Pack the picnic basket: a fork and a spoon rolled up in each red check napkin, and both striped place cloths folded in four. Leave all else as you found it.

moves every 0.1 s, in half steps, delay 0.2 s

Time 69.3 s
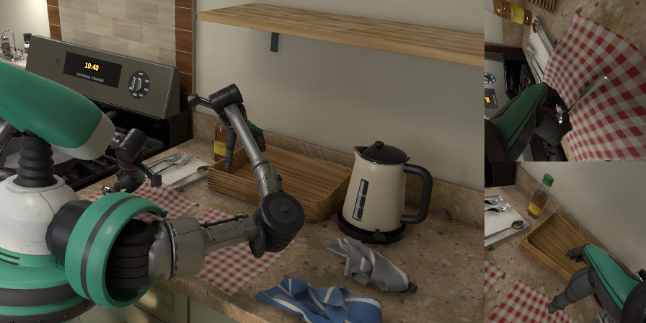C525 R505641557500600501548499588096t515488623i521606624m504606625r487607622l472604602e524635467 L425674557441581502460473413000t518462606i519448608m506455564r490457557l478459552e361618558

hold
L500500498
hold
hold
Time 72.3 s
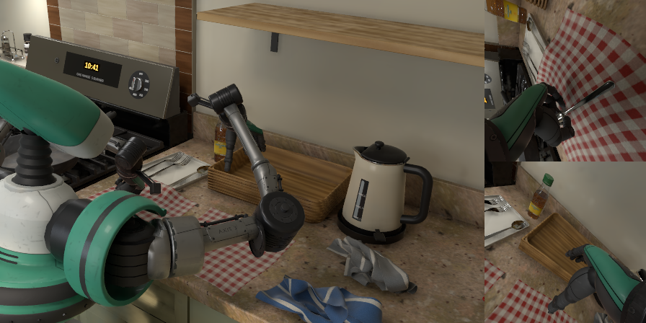C525 R505642557500600501548499588096t515488623i521606624m504606625r487607622l472604602e524635466 L424678556441581502460473413010t517471606i518436608m506456574r490460565l478460558e362614557

L500494500l500501501
L502488502
Re502500500 L506478501e505478493
L509468502e504462489
L511458504e502466489
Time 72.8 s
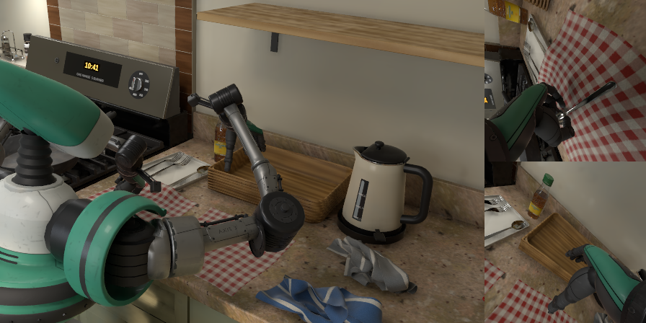C525 R505641557500600501548499588096t515488623i521606624m504606625r487607622l472604602e524635466 L425677556441581502460473413010t517471606i518436608m506456574r490460565l478461560e362613557

L511454506500502500500e500476492
L510462510500508500500
L512470518500514498500
L513482526499520496500
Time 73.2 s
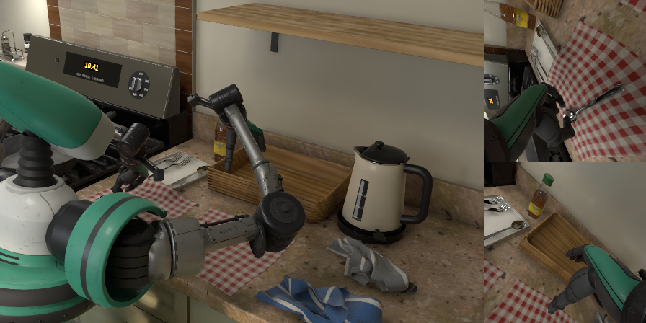C525 R505642557500600501548499588096t515488623i521606624m504606625r487607622l472604602e524635466 L427668557441581503458473413010t517471606i518436608m506456574r490460565l478461560e363607555

L512492530499528494500t500499500
L511500532498532492500
L511502534498534492500
L512502536496534493500
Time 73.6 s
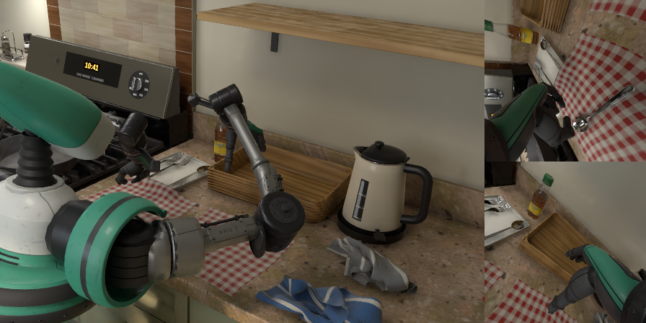C525 R505642557500600501548499588096t515488623i521606624m504606625r487607622l472604602e524635466 L430665563445583512444474422010t517471606i518436608m506456574r490460565l478461560e360606554

L514502536496534493500
L512502536498534492500e467510499
L512502536498534492500
L512502536498534492500
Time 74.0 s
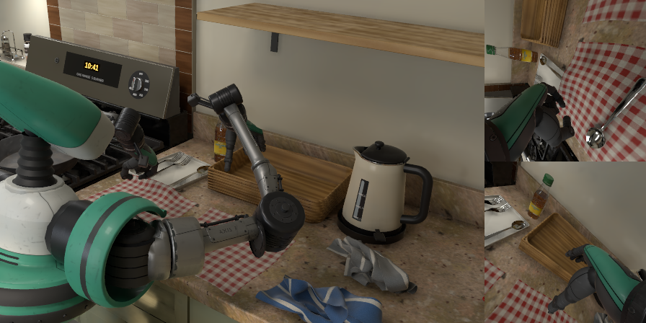C525 R505642557500600501548499588096t515488623i521606624m504606625r487607622l472604602e524635466 L433666571453585523425475439009t518470606i518436608m506456574r490460565l478461560e353610555

L512502536498534490500
L510502537498534490500
L510504537496534493500
L512502536496534493500
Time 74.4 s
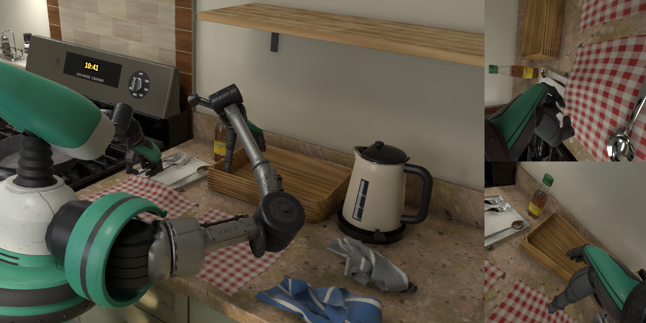C525 R505641557500600501548499588096t515488623i521606624m504606625r487607622l472604602e524635466 L437666579465588532410479461009t518470606i518436608m506456574r490460565l478461560e347613555

L512502536498534492500i500501499
L512502536498534492500
L510504539496534493500
L510502539496534493500
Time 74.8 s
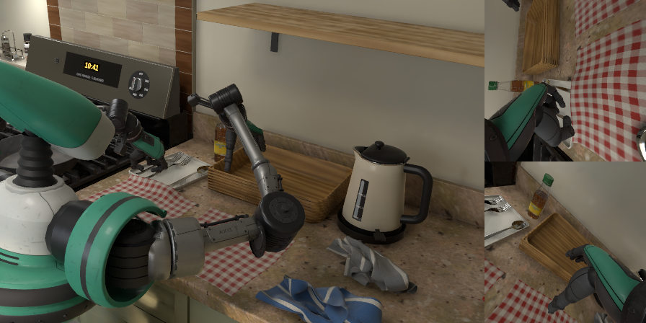C525 R505641557500600501548499588096t515488623i521606624m504606625r487607622l472604602e524635466 L440667587478590537403483485009t518470606i518436608m506456574r490460565l478461560e343617555

L510504539498534492500e498514502
L512502538498534492500e507516505
L512502538498534492500e511518506
L510502539498534492500
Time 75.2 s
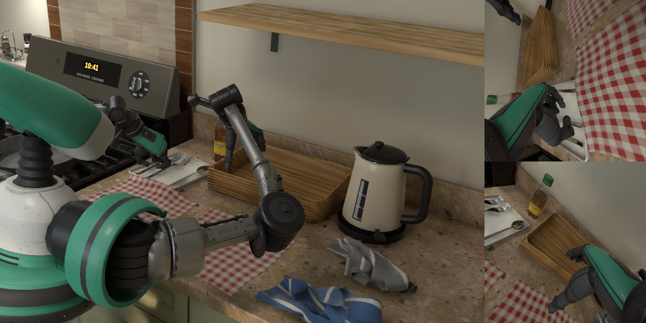C525 R505642557500600501548499588096t515488623i521606624m504606625r487607622l472604602e524635467 L442668596492592539401488510009t518470606i518436607m506456574r490460565l478461560e343621556

L510502539498534492500
L510502541498534492500
L510504541499536494500
L510504541499534494500
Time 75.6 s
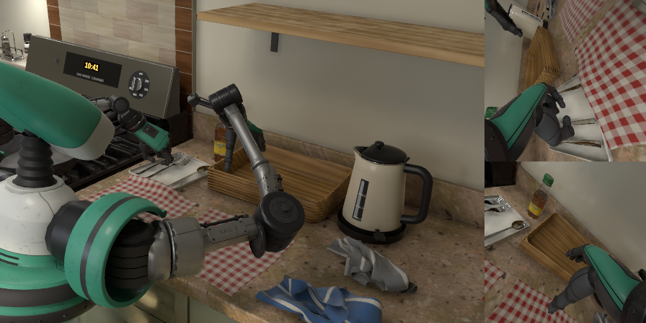C525 R505641557500600501548499588096t515488623i521606624m504606625r487607622l472604602e524635467 L446668604507592537406493535009t518470606i518436607m506456574r490460565l478461560e346625557

L512504538498532492500
L512506536499530494500t500497499i500502499m500500499r500500499l501499499
L510510531499524496500t500501500i500500501m499500500r500500501l501500500
L509514523499516496500t500498500i500502500m500500499r499500500l500500499
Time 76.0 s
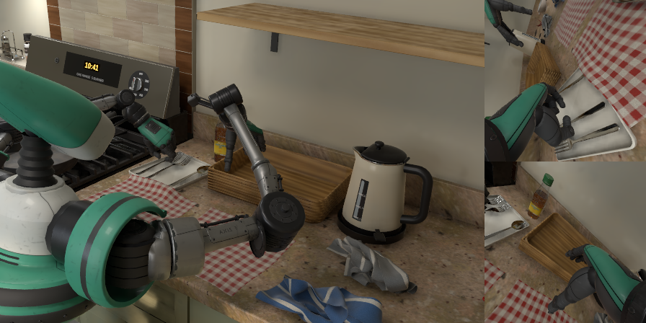C525 R505642557500600501548499588096t515488623i521606624m504606625r487607622l472604602e524635467 L449669612520592532418498557009t518470606i518436607m506456574r490460565l478461560e356630559

L507518515500508498500t500501501i500500501m500500501r500500501l500500501
L506512507
L503508504
hold
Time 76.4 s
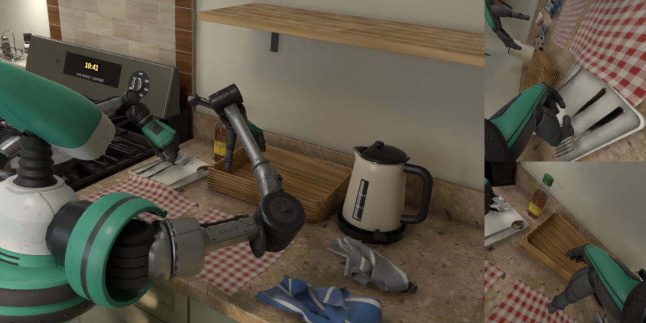C525 R505642557500600501548499588096t515488623i521606624m504606625r487607622l472604602e524635467 L451672617526592529424501565007t518469606i518437608m506457574r490460566l479461560e367633559

hold
Ll500500499
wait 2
L500502500
hold
L500506502
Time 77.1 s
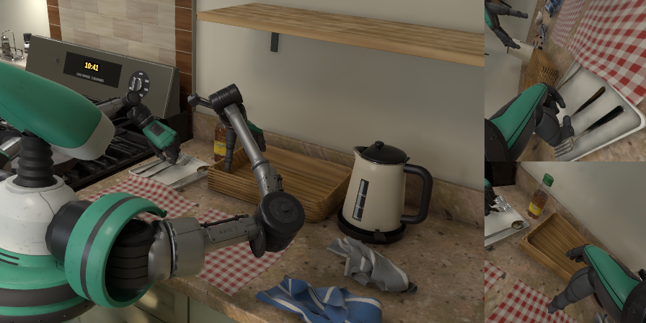C525 R505642557500600501548499588096t515488623i521606624m504606625r487607622l472604602e524635467 L451673617525592529424500565008t517470607i518437608m506457574r491460566l479461559e368633559

L503508504
L503512504
L505514503
L503516505
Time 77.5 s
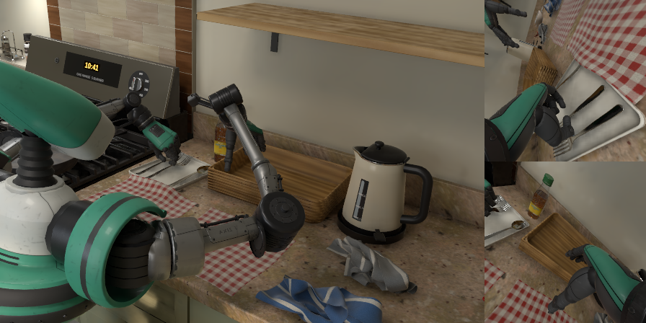C525 R505642557500600501548499588096t515488623i521606624m504606625r487607622l472604602e524635467 L451674617525592529424500565008t517470607i518437608m506457574r491460566l479461559e369634559

L503514505
L503512505
L503510504
L500508502
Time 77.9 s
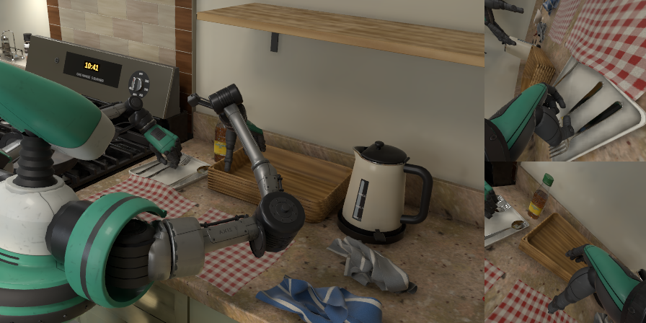C525 R505642557500600501548499588096t515488623i521606624m504606625r487607622l472604602e524635467 L452678618525592529424500565008t517470607i518437608m506457574r491460566l479461559e371635559

L500504502
hold
hold
Lt500497500i500503500
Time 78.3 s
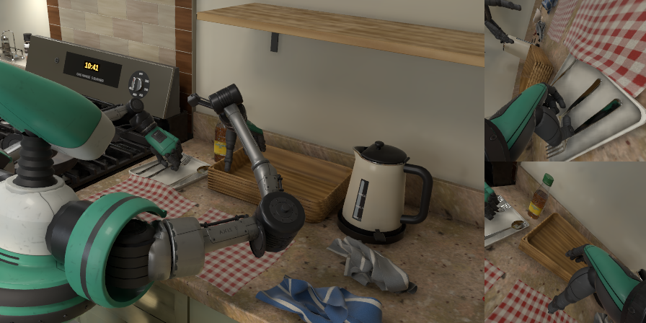C525 R505641557500600501548499588096t515488623i521606624m504606625r487607622l472604602e524635467 L453680619525592529424500565008t517470607i518437608m506457574r491460566l479461559e373636559

Lt500495500i501505500
Li501505500
Lt500497500i501506500
Li500505500
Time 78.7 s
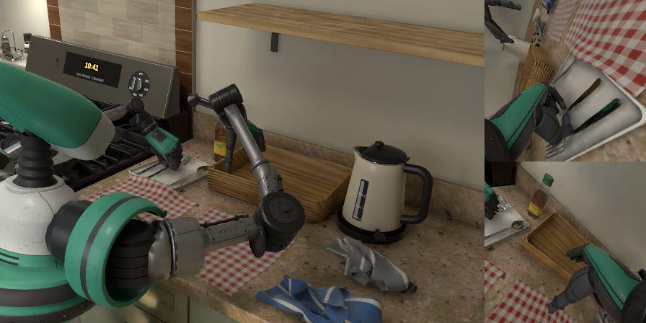C525 R505642557500600501548499588096t515488623i521606624m504606625r487607622l472604602e524635467 L453680619525592529424500565003t517466607i518440608m506457574r491460566l479461559e373636559

Lt500498500i500505500
Lt500498500i500501500
Lt500501498i500502498
Lt501499498i501504497m500500497r500500497l500500498
hold
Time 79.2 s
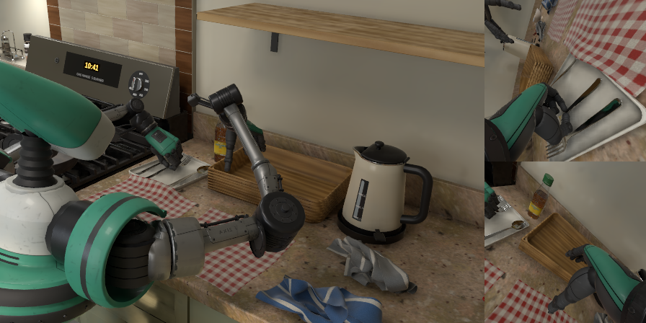C525 R505641557500600501548499588096t515488623i521606624m504606625r487607622l472604602e524635467 L453680619525592529424500565000t517464607i519445609m506457574r491460566l479461559e373636559

Lt501497499m500500497r500500497l501500497
Lt500497499i500503499m500500497r500500497
Lm500500497l501499498
Lm500500497r499500497l500500498
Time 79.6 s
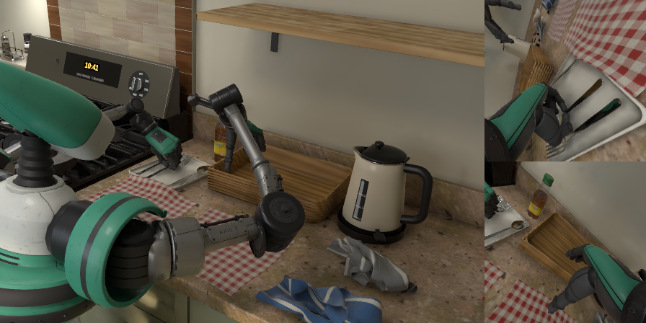C525 R505642557500600501548499588096t515488623i521606624m504606625r487607622l472604602e524635467 L453680619525592529424500565000t518464606i519447607m506456571r491460563l479461557e373636559

Lt501496498i501504498m500500497r499500497l500500498
hold
Lm500500497r500499498l500499498
hold
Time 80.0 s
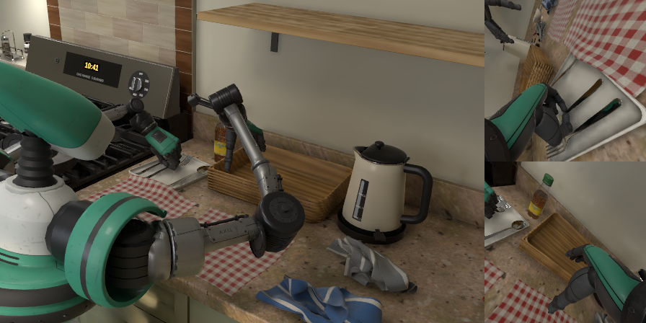C525 R505642557500600501548499588096t515488623i521606624m504606625r487607622l472604602e524635467 L453679619525592529424500565000t518464606i519447608m507456567r490460559l479460554e373636559

L500498500
L500496500
L500490498t500497499m500499500r500498499l500499500
L500486498
L500482498
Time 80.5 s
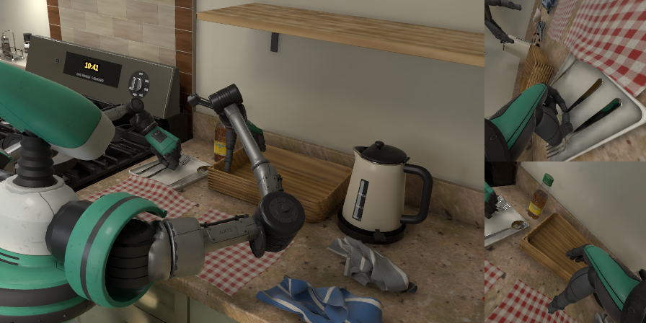C525 R505642557500600501548499588096t515488623i521606624m504606625r487607622l472604602e524635467 L453679619525592529424500565000t518464606i519447608m507456565r490459558l478459552e373636559

L500482498
L497480496
L497478495t500496499e490484502
L497474495t500497499i500502499r500500501
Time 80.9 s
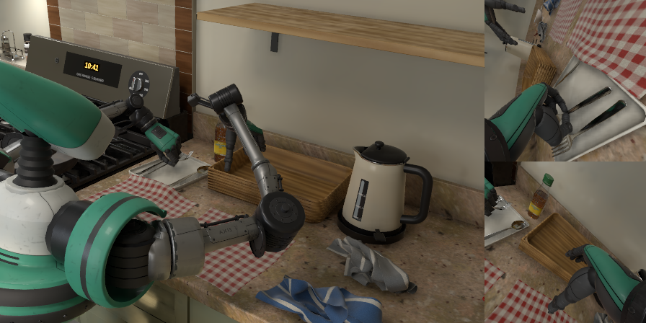C525 R505641557500600501548499588096t515488623i521606624m504606625r487607622l472604602e524635467 L452676619525592529424500565000t518464606i519448607m507455565r490457557l478459552e372635559

L496472493i500502500m500500502r500501502l501501501
L496474491
L496474493m500501502r500501502l501501502
L497476495
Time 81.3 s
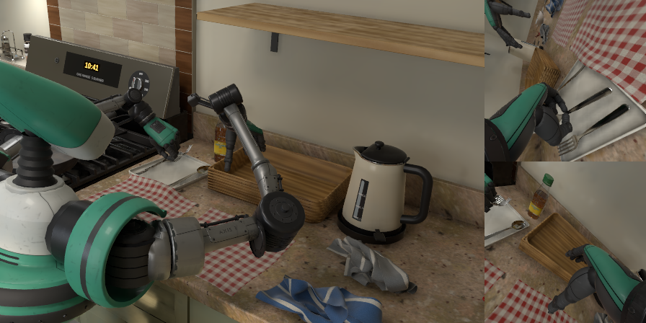C525 R505642557500600501548499588096t515488623i521606624m504606625r487607622l472604602e524635466 L452671618525592529424500565000t517464606i519448608m507456566r490458559l479459553e370632559

L497478495
L499484494
L499490496
hold
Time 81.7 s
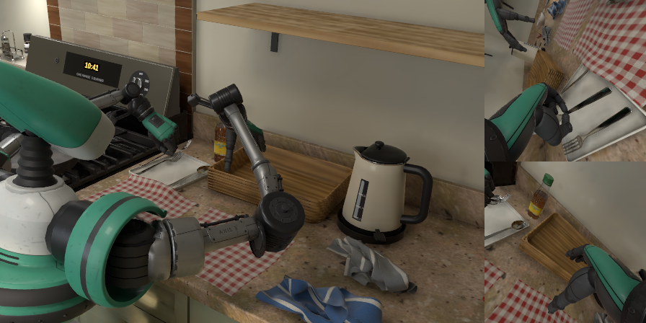C525 R505642557500600501548499588096t515488623i521606624m504606625r487607622l472604602e524635466 L451666616525592529424500565000t517464606i519448608m507456567r490459560l479460555e368630559

hold
L500498500
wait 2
L497498496
L497498495500496500500
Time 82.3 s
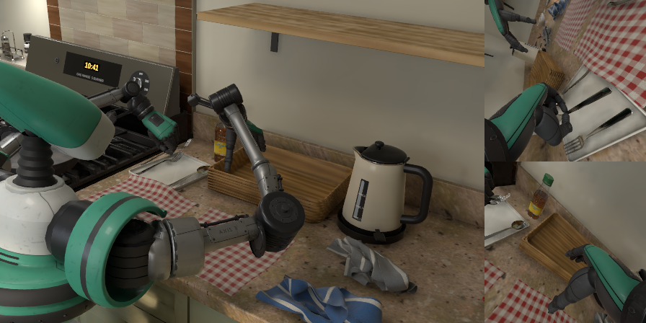C525 R505642557500600501548499588096t515488623i521606624m504606625r487607622l472604602e524635466 L451665616525592529424500565000t517464606i519448608m507456567r490459560l479460555e368629559

L496498491500492502500
L495498487500488502500
L494498481498482502500
L493498475498478502500
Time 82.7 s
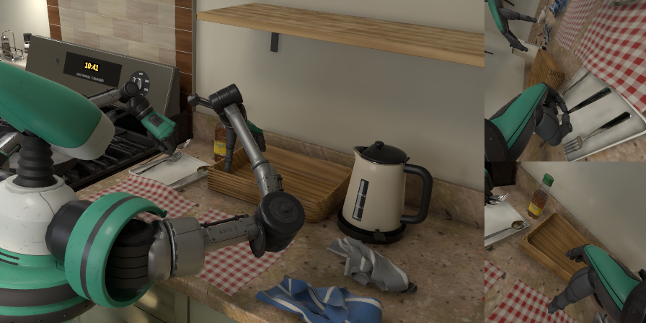C525 R505642557500600501548499588096t515488623i521606624m504606625r487607622l472604602e524635466 L450665615523592530421500562000t517464606i519448608m507456567r490459560l479460555e365629559

L490496471499474504500e450482496
L490496469499472504500
L489496468497472505500
L491496467496472503500
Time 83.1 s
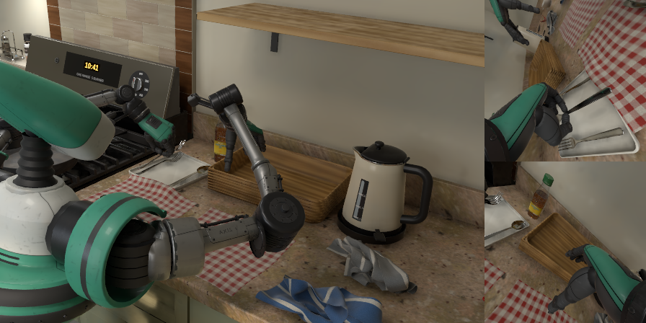C525 R505642557500600501548499588096t515488623i521606624m504606625r487607622l472604602e524635467 L448665610515593533412498547000t517464606i519448608m507456567r490459560l479460555e356628559

L492496469498472502500t501497498
L490498469499472504500t501496498i500502498r500500499l500500499
L490496469497472505500t501495498i500504498m500499499r500499499
L490496469497470505500i501504498r500499498l500499498
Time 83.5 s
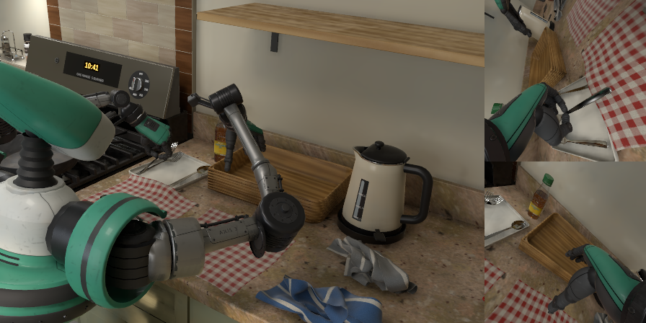C525 R505641557500600501548499588096t515488623i521606624m504606625r487607622l472604602e524635467 L446664603506594534404496528000t517464606i519448608m507456567r490459560l479460555e348624558

L492498469497470507500m500499498e488474492
L490496469499470506500
L490496469499472504500r499500499
L490496469497472505500
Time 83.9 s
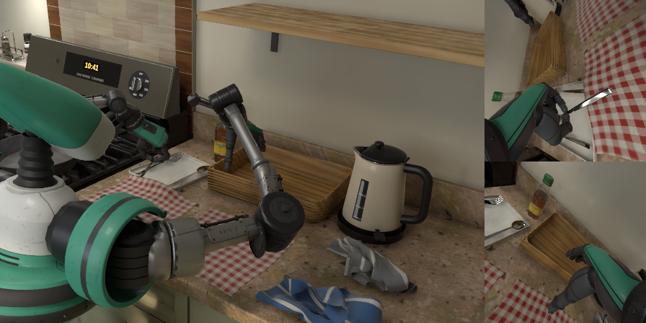C525 R505641557500600501548499588096t515488623i521606624m504606625r487607622l472604602e524635467 L443664597495594533400493506000t518464607i519448608m507455565r490458558l479459553e343620556

L490496471497470505500
L492496471499470504500
L490498471499472506500
L490496469497472507500
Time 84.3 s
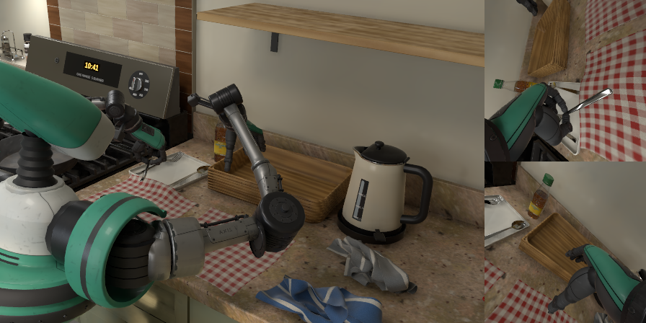C525 R505642557500600501548499588096t515488623i521606624m504606625r487607622l472604602e524635467 L441664591486595529402490485000t518464607i519448608m507455565r490458558l478459552e342616555

L490496469497470505500e507480496
L490498471499470504500e507480496
L490498471499472504500e512482498
L490498469497472505500e512484498
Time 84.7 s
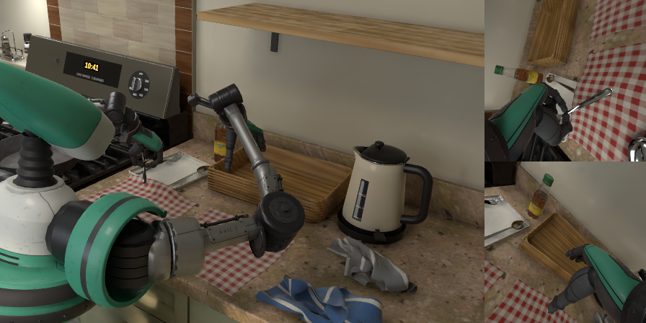C525 R505641557500600501548499588096t515488623i521606624m504606625r487607622l472604602e524635467 L438663584477594524408486464000t518464607i519448608m507455565r490458558l478459552e342613554

L490496471497470507500i500503498
L490498471497470507500t501496498i500503499
L490494473499472504500i500502499m500501501r500500501l500500501
L490496469499472504500
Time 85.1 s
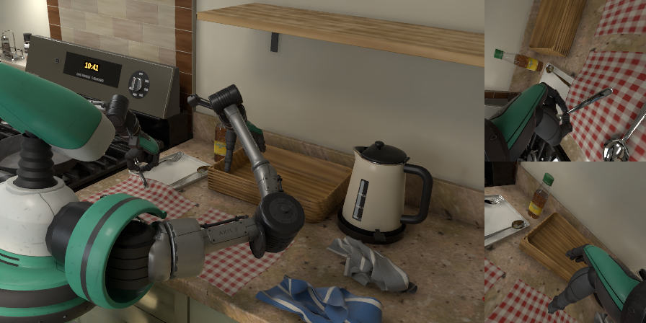C525 R505642557500600501548499588096t515488623i521606624m504606625r487607622l472604602e524635467 L435663578469594516418482445000t517464607i519448608m507455565r490458558l478459552e345610554

L488496470499470506500m500500502r500500502l501501501
L488496472497470507500m500500502l501501501
L490498471497472507500
L490498471497472505500
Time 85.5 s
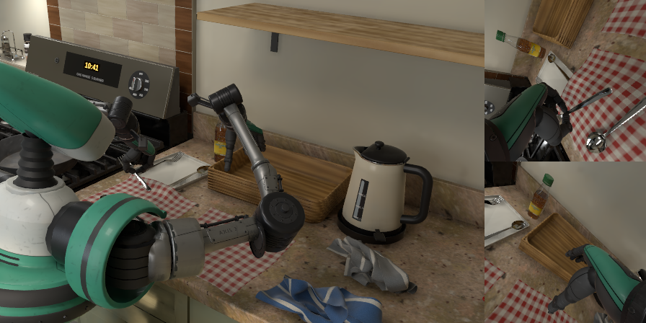C525 R505641557500600501548499588096t515488623i521606624m504606625r487607622l472604602e524635467 L433662572463593508433480429000t518464607i519448608m507456566r490458559l478459554e348607553

L490500473499474504500e520482496
L489502476499476504500e516486497
L489506476499480504500
L489512478499486504500
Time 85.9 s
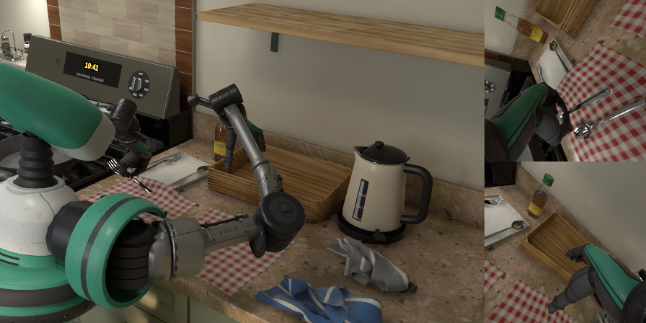C525 R505641557500600501548499588096t515488623i521606624m504606625r487607622l472604602e524635467 L430662566460592499449477417000t518464607i519448608m507456567r490458560l479460554e351604553

L492516479498490502500
L492520481
L492522483
L492524483500498500500
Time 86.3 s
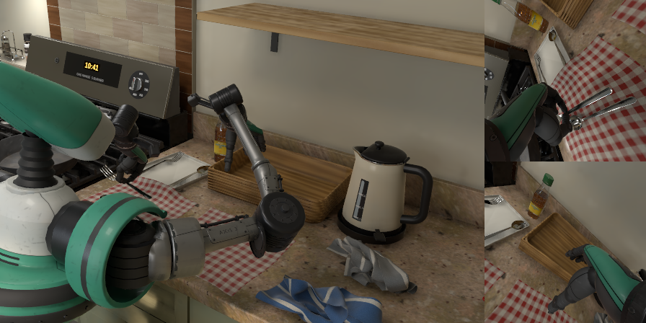C525 R505642557500600501548499588096t515488623i521606624m504606625r487607622l472604602e524635467 L428665561458591494458475413000t518464607i519448608m507456567r490458560l479460554e353604553

L492524483
L493522485
L494516489
L496512493
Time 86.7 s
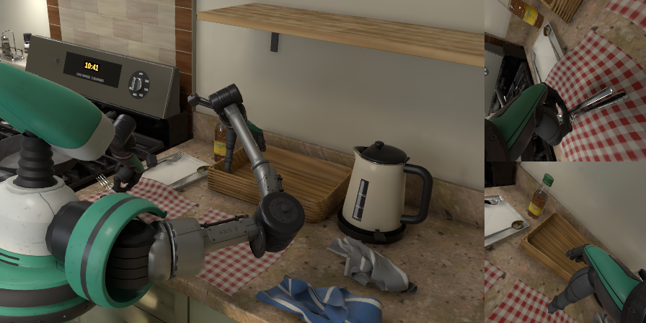C525 R505642557500600501548499588096t515488623i521606624m504606625r487607622l472604602e524635467 L427671557458591494459475412000t518464607i519448608m507456567r490458560l479460554e353605554

L497508495
L497506496
hold
L500500498
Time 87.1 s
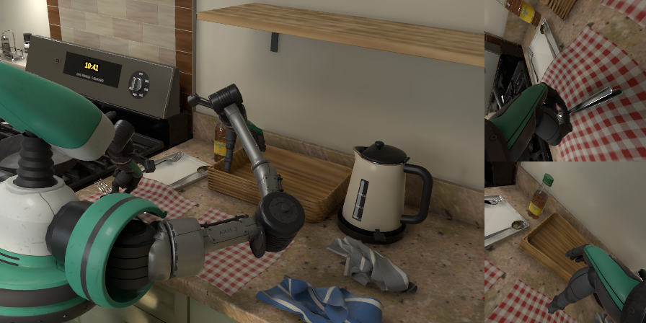C525 R505641557500600501548499588096t515488623i521606624m504606625r487607622l472604602e524635467 L426673556459591494459475412000t518464607i519448608m507456567r490458560l479460554e353607554

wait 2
L500500500
L500504500
L500508498
L497510496
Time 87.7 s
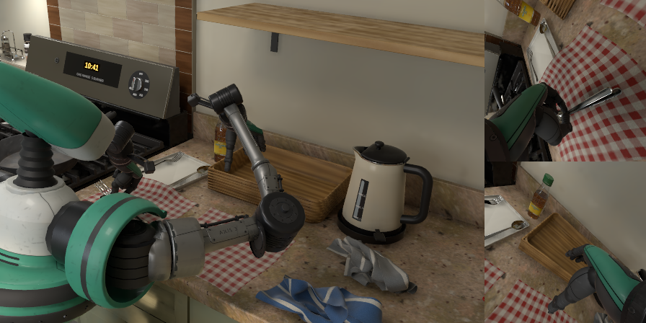C525 R505642557500600501548499588096t515488623i521606624m504606625r487607622l472604602e524635467 L426674556459591494459475412000t518464607i519448608m507456567r490458560l479460554e352607554

L497512496e502498500
L498512498
L500508498
L500506498
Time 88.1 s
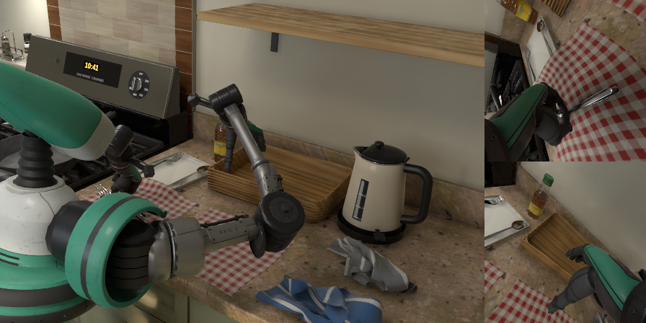C525 R505641557500600501548499588096t515488623i521606624m504606625r487607622l472604602e524635467 L425676555458591494459475412000t518464607i519448608m507456567r490458560l479460554e353607554

hold
L500500500
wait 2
Lt500498499i500501500
Lt500499500i500501500
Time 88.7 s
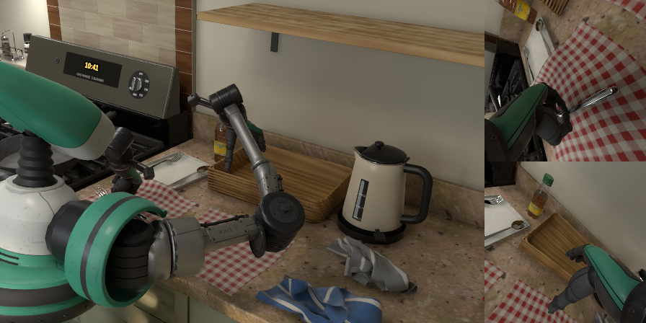C525 R505642557500600501548499588096t515488623i521606624m504606625r487607622l472604602e524635466 L425677555458591494459475412000t518464607i519448608m507456567r490458560l479460554e353607554

Lt500501500i500499500
Lt500502500i500498500
Lt500503500i500497500
Lt500505500i499492500m500500502r500501502l500500501
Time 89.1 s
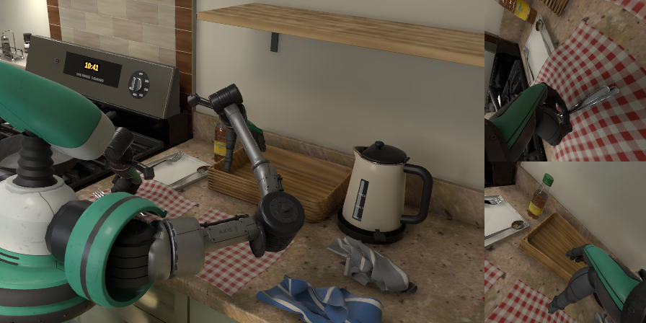C525 R505642557500600501548499588096t515488623i521606624m504606625r487607622l472604602e524635466 L425677555458591494459475412000t517464607i519448609m507456567r490458560l479460554e353607554

Lt500507500i499490499m500501503r500502503l500501502
Lt500504500m500500505r500501504l500501504
Lt500500499r500501503l501501504
Lm499500503r500500502l501500502
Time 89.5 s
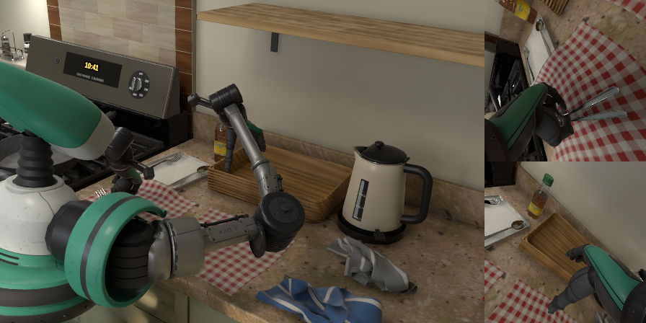C525 R505642557500600501548499588096t515488623i521606624m504606625r487607622l472604602e524635466 L425677555458591494459475412006t517469607i518440608m507456569r490459561l478460555e353607554

Lr500500502l501500501
Lm500500501l500500501
hold
hold
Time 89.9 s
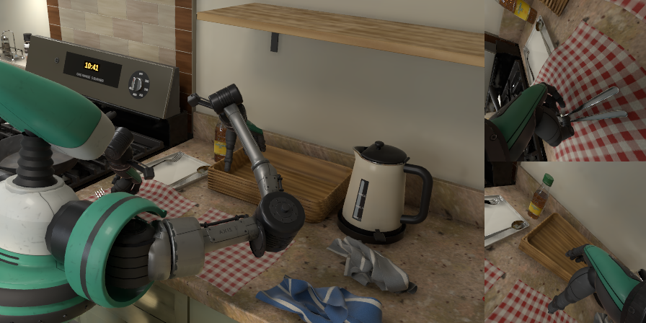C525 R505642557500600501548499588096t515488623i521606624m504606625r487607622l472604602e524635466 L425677555458591494459475412008t517470606i518436608m506457573r490460565l479461559e353607554

L500496500
L502488502
L507478503
L509468502
